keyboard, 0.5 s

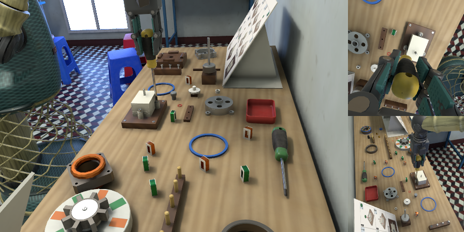R -83 216 734, 1 100 0, -98 1 19, 30. Camera 423, -4 51 86, 100 8 0

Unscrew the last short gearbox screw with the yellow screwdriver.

> a1 r9 w1 e32 x9
